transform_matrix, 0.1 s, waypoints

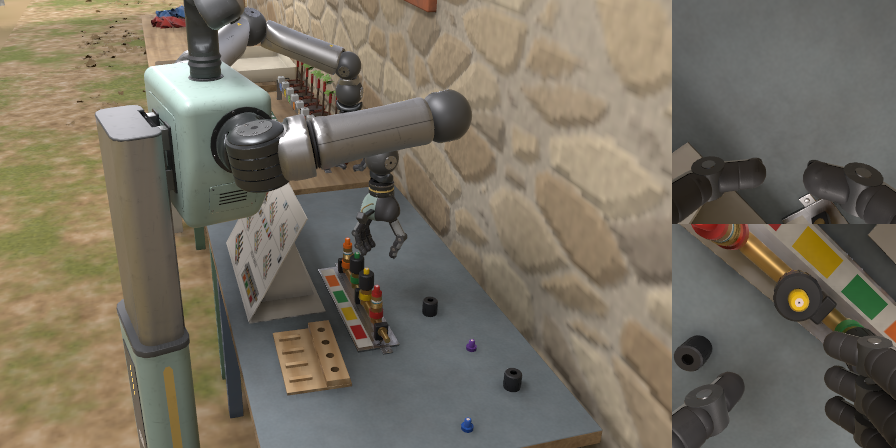R 434 -54 165, 0 -1 -100, -55 84 -1, 49, tips 0 -34 145, 23 33 146, 0 33 147, -23 33 146. L 560 346 198, 1 0 -100, 63 -77 1, 20, tips 0 20 129, 23 -102 129, 0 -18 130, -23 -102 129. Base. Camera -346 -1374 1006, 40 80 -45, 89 -45 0
right matrix: -0.837 -0.546 0.001 0.434 -0.546 0.837 -0.014 -0.054 0.007 -0.012 -1.000 0.165; gripper: 0.049; thumb: 0.000 -0.034 0.145; index: 0.023 0.033 0.146; middle: 0.000 0.033 0.147; ring: -0.023 0.033 0.146
left matrix: 0.773 0.634 0.007 0.560 0.634 -0.773 -0.004 0.346 0.003 0.008 -1.000 0.198; gripper: 0.020; thumb: 0.000 0.020 0.129; index: 0.023 -0.102 0.129; middle: 0.000 -0.018 0.130; ring: -0.023 -0.102 0.129
base: 0.000 0.000 0.000

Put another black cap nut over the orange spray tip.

right matrix: -0.780 -0.626 -0.001 0.444 -0.626 0.779 -0.013 -0.057 0.008 -0.009 -1.000 0.157; middle: 0.000 0.032 0.146
left matrix: 0.773 0.634 0.007 0.559 0.634 -0.773 -0.003 0.345 0.004 0.007 -1.000 0.198; thumb: 0.000 0.020 0.128; index: 0.023 -0.103 0.129; middle: 0.000 -0.017 0.130
base: -0.001 0.000 0.000
